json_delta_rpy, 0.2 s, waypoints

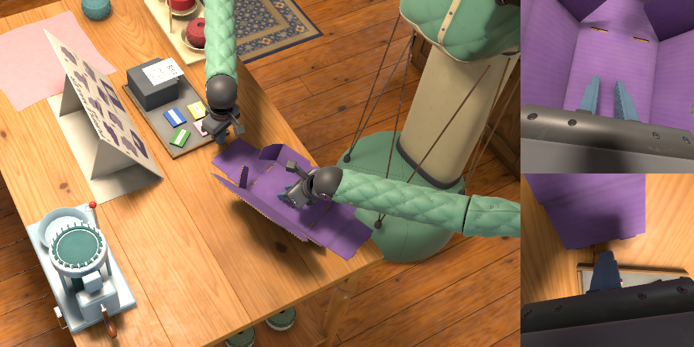R 769 -164 30, 0 -1 -100, 97 23 0, 0. L 722 80 18, 13 -58 -80, -98 -21 -1, 23. Base. Camera 1531 851 1641, -40 -43 -81, -79 61 6

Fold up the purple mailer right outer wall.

{"right": {"position": {"x": -0.2, "y": 3.7, "z": -12.3}, "rotation": {"roll": 0.0, "pitch": 0.1, "yaw": 0.0}}, "left": {"position": {"x": -3.0, "y": -1.5, "z": -11.3}, "rotation": {"roll": 0.5, "pitch": 0.6, "yaw": -0.2}, "grip": 0.22}, "base": {"forward": -0.1, "left": 0.0, "turn_left": 0.0}}
